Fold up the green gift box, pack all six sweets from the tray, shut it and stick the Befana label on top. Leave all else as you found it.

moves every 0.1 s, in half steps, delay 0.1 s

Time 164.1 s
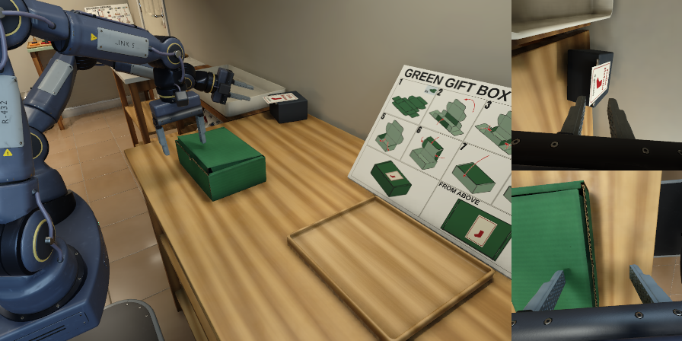C531 R448595439503600502414503449088e400510380 L487593537590537523536407511023e364540504

L439490439458472499500
L434496434454470498500
L433494430452468498500
L433498430450468497500
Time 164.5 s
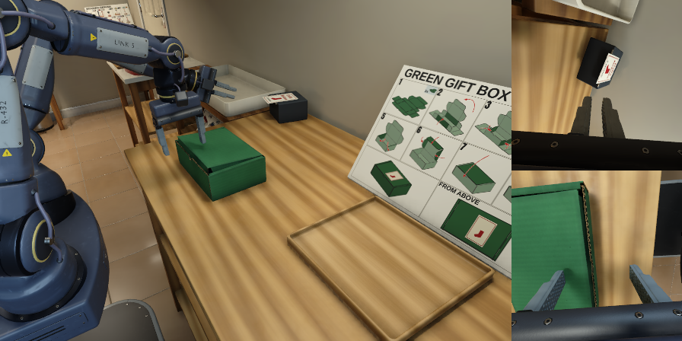C531 R448596439503600502414503449088e400510380 L474590525586543527530414541014e362522486

L437498430452470498500
L435498428453470500500
R504496501503500494500 L437498428453470500500
R511492504508500487500 L445498432456472498500
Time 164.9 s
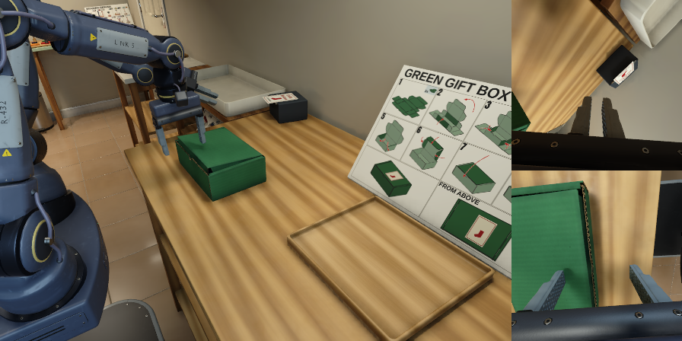C531 R448595439503600502414504449088e400510380 L458590508579553529513438577014e352510468

R515492509511500484500 L450502435458474497500
R517492509511500482500e481496493 L455506429460474499500
R515490509511500482500 L461510430462476499500
R515490507511500482500 L466512425460476499500
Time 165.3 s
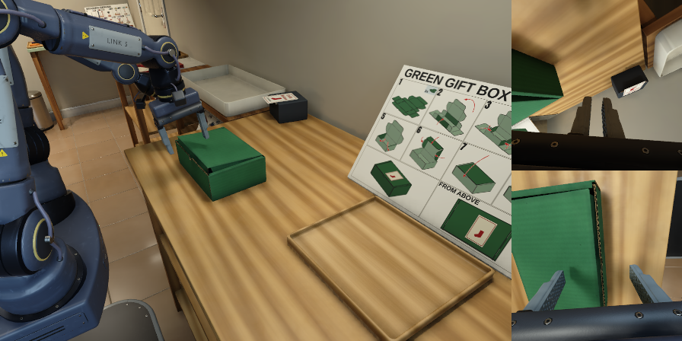C531 R451594441515598509415518450088e396509378 L448591494575561527496464593014e345506457

R517492509511500482500 L469516422458474499500
R517498509509500483500 L478526417462474497500
R519502509508500487500 L486536418466478498500
R519516509506500491500 L493534444478486500500
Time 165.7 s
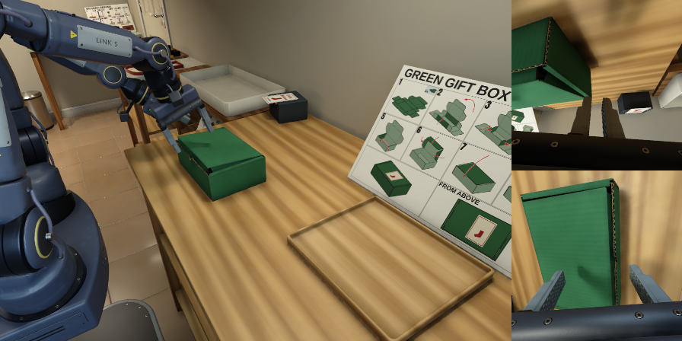C531 R454593443526595515418530451088e394508377 L443595480572566522479490597014e344505449

R516528511 L496524475
R513524508 L497516495
R509512506 L498514498
R508502503 L498510498
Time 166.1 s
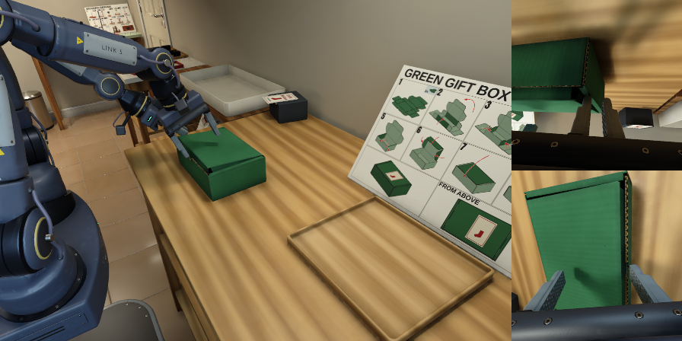C531 R459598446530594517419535452088e396510381 L442601473570568520473500596014e347505448

R511500506 L498508498500500500500
R511496506
R504492503
R502484500
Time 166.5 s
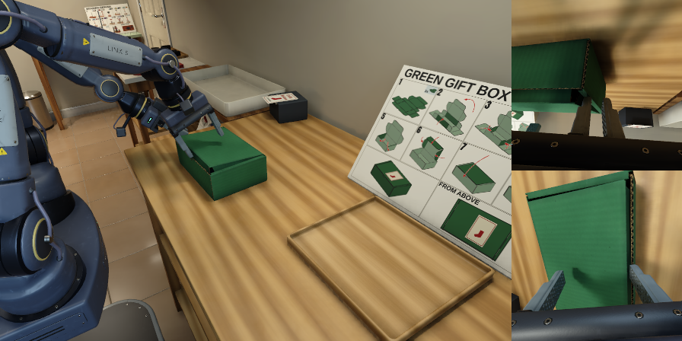C531 R460598447529594517419534452088e397510382 L442601473571567520472501596014e347505449

R504474503
R506466503
R506464503
R508464503e497498495
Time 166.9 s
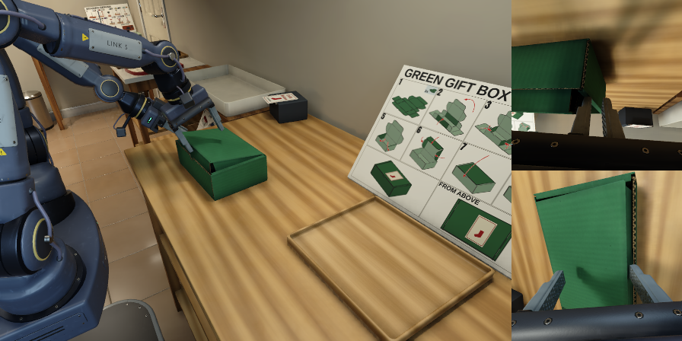C531 R461592447529594517419534452088e397510380 L442601473571567520472501596014e347505449

R510462504e496500497
R509464506
R508470503
R508476503
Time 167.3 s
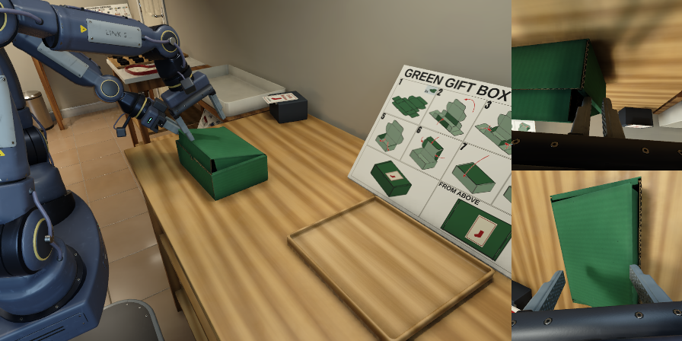C531 R463585448530594518419535452088e397510380 L442601473571567520472501596014e347505449

R506480503
R489468492
R467450478
R452438470
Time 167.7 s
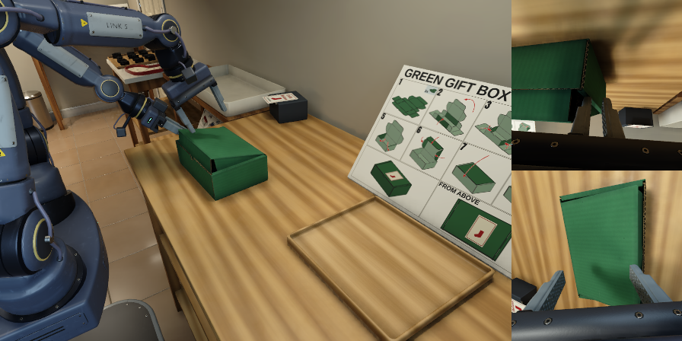C531 R462579448530594518419535452088e396508376 L442601473571567520472501596014e347505449

R449436469
R463456477
R486480489
hold
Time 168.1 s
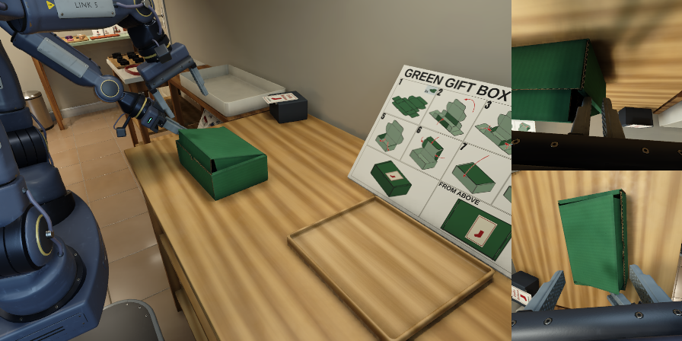C531 R453568442530594518419535452088e393506367 L442601473571567520472501596014e347505449

hold
hold
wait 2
R498500502
hold
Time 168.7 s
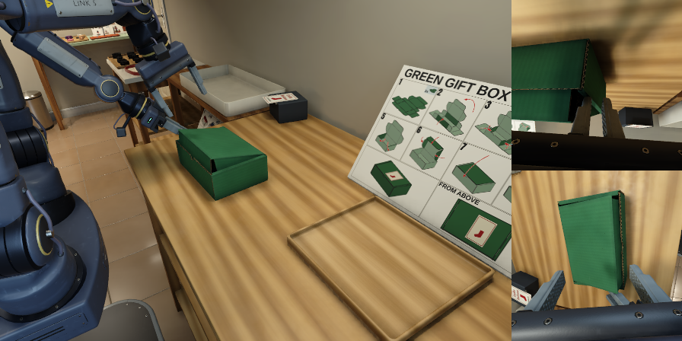C531 R453568443530594518419535452088e393506368 L442601473571567520472501596014e347505449

hold
R500498498
hold
R500508502502500502500 L498508498
R502534513509498506500e505500507 L498512498
R506560521516496511500e515502509 L498516498
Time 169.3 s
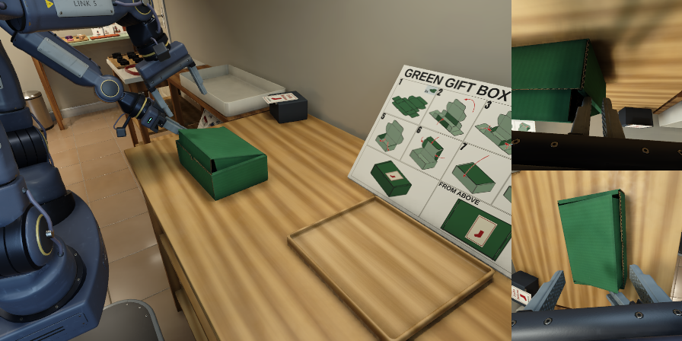C531 R453570444529594519419534452088e393506368 L442601473571567520472501596014e347505449

R510570524520496512500
R512572524518496511500
R516570523
R519562518506500503500
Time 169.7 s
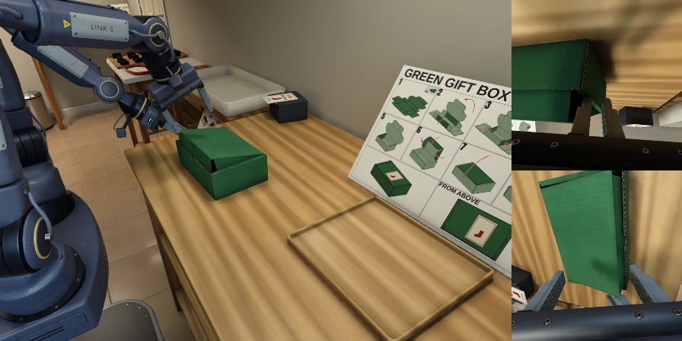C531 R456584449521593531418534454088e399507372 L442601473572566520472501596014e347505450

R516536513
R511510506
R509498506
R509496506
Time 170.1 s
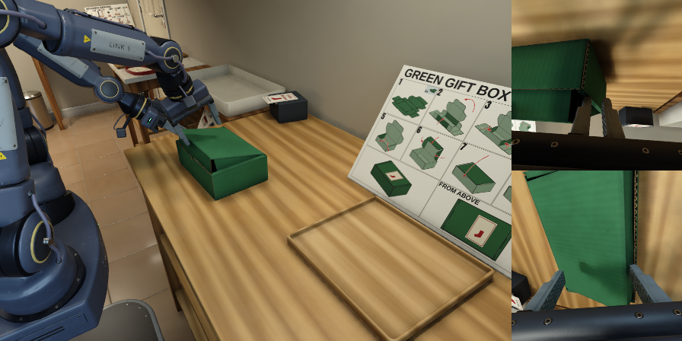C531 R459591451520592532417534455088e402509376 L442601473572566520472501596014e347505450

R510492504
R511486506
R511482506
R511480506
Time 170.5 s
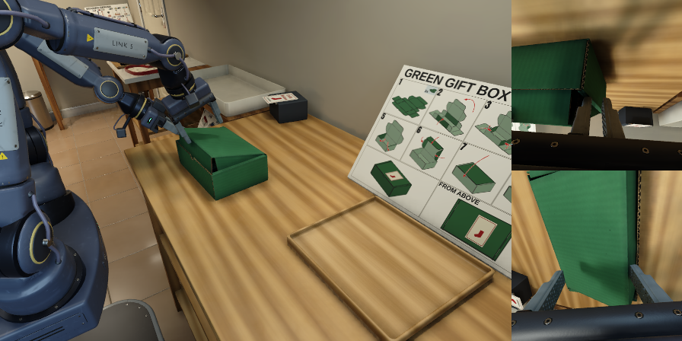C531 R460589452520593532417533455088e402509376 L442601473572566520472501596014e347505450

R513476506
R515472509
R515472509500500498500
R513476506
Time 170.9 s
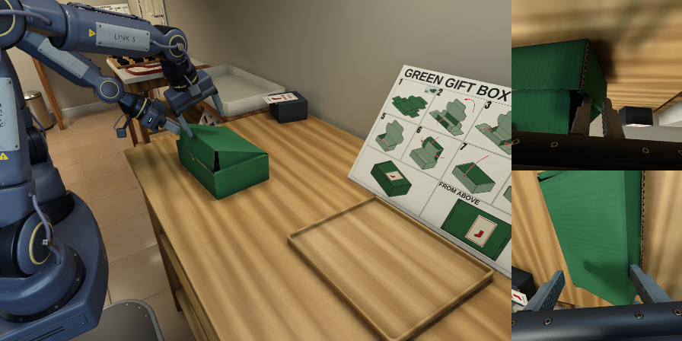C531 R462585453519593532417533455088e403509376 L442601473572566520472501596014e347505450

R511480506e497502506
R505478497e494498497
R496468479e492492476
R488460461e489486456
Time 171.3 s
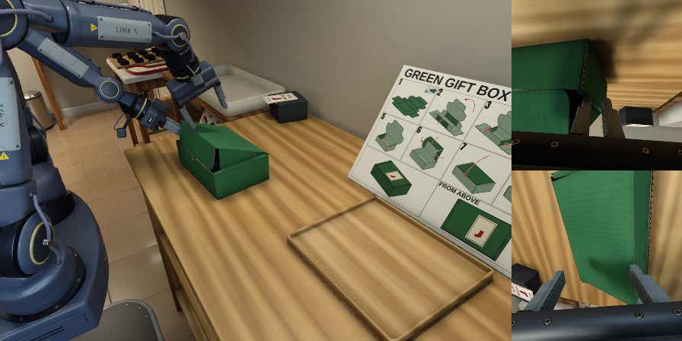C531 R463580453520593532417534455088e402508375 L442601473572566520472501596014e347505450

R487458455e489486447
R487458455e491488448
R487456455e491490448
R489462459
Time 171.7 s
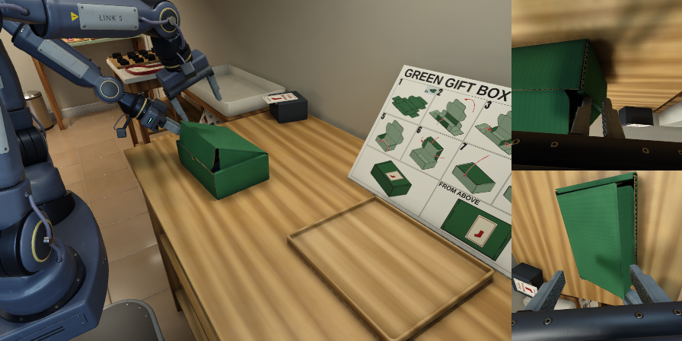C531 R461571444520592532417534455088e400506363 L442601473572566520472501596014e347505450

R494478477
hold
hold
R500500500
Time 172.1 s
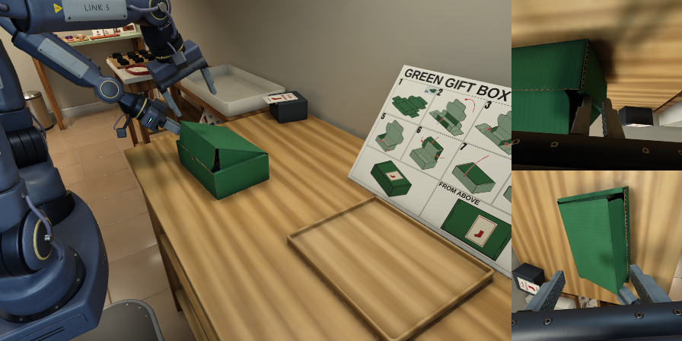C531 R459567440520592532417534455088e400505360 L442601473572566520472501596014e347505450

hold
R498516514500498500500
R495536532
R493552543500498500500
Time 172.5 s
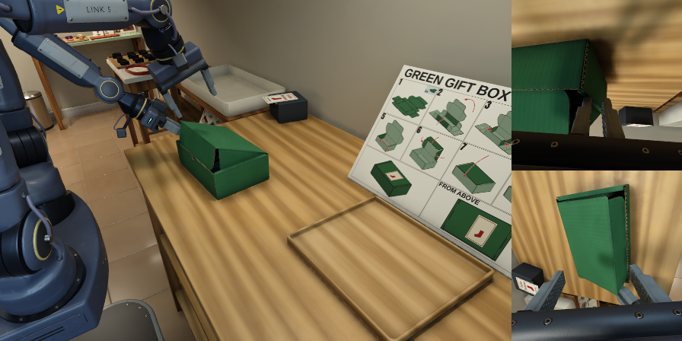C531 R459570443520593532418534454088e400506363 L442601473572566520472501596014e347505450

R492554545500498500500
R499554538
R507558530
R513542518
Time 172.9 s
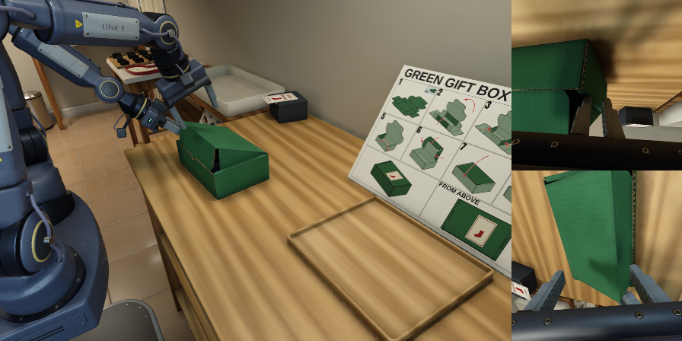C531 R459583451520593532418533453088e401508373 L442601473572566520472501596014e347505450

R512518510
R511502508
R509498506
R509494506e500502510
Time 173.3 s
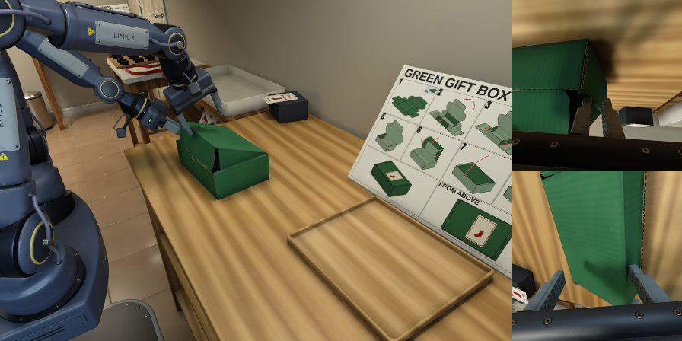C531 R461585453519593532418533453088e403509376 L442601473572566520472501596014e347505450

R509488506e499502508
R511484506e501502504
R513486506e503502505
R513484506e503502505
